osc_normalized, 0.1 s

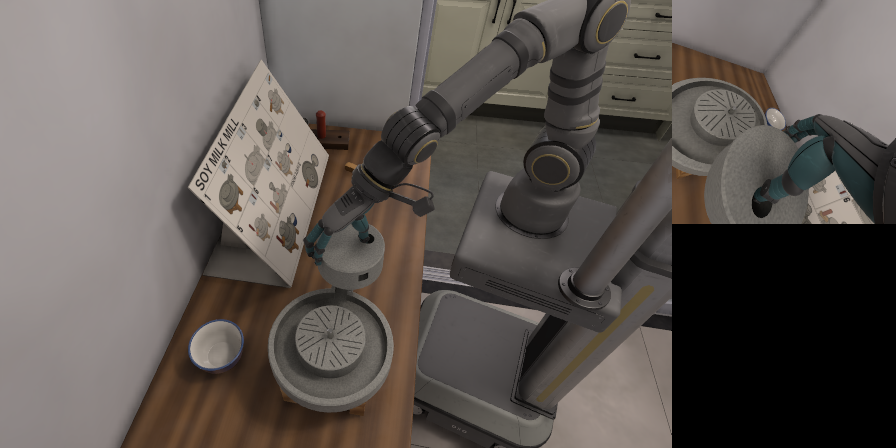R 343 360 200, 1 2 -100, 68 74 2, 69, tips 12 -1 105, 20 81 105, 5 81 105. Base. Camera 156 753 761, 29 -59 -75, -90 -43 -1

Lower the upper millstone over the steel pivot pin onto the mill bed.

[-0.015, 0.091, 0.016, 0.003, 0.002, -0.108, -0.35, 0.000, 0.000, 0.000, 0.000, 0.000, 0.000, 0.000, 0.000, 0.000, 0.000, 0.000, 0.000]
